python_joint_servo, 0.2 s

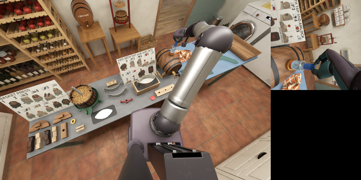R joints 29 46 5 64 -136 -40 64, 730 -228 401, 42 -33 -84, 63 78 0, 1, tips 15 34 125, 16 57 126, 7 44 66, -10 41 59, -21 40 54. Torso joints 806. Base. Camera 6 151 911, 45 -1 -89, -2 -100 0
arm.servo_j([0.498, 0.799, 0.080, 1.125, -2.375, -0.700, 1.125])
arm.gripper.move(0.001)
arm.move_thumb(0.015, 0.034, 0.125)
arm.move_index(0.016, 0.057, 0.126)
arm.move_middle(0.007, 0.044, 0.066)
arm.move_ring(-0.010, 0.041, 0.059)
arm.move_little(-0.021, 0.040, 0.054)
torso.move(0.806)
base.move(0.000, 0.000, 0.000)

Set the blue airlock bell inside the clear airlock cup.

arm.servo_j([0.502, 0.799, 0.087, 1.134, -2.369, -0.690, 1.113])
arm.gripper.move(0.000)
arm.move_thumb(0.016, 0.041, 0.123)
arm.move_index(0.017, 0.050, 0.124)
arm.move_middle(0.006, 0.044, 0.066)
arm.move_little(-0.021, 0.040, 0.053)
